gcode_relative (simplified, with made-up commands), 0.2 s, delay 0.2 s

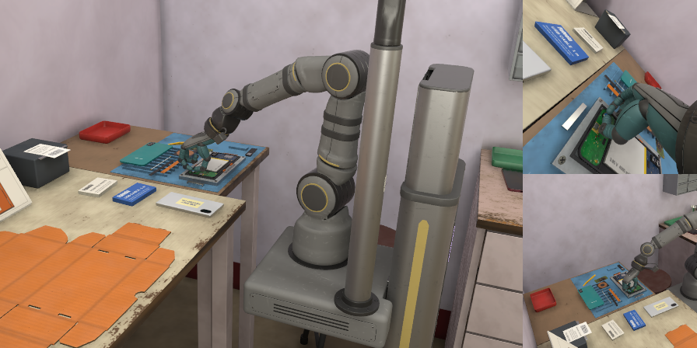R 417 -59 14, 3 3 -100, 100 2 3, 0, tips 14 30 91, 15 46 92, 6 37 60. Base. Camera -214 1134 581, 32 -86 -39, -93 -36 3

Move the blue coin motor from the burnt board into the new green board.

G4 P0
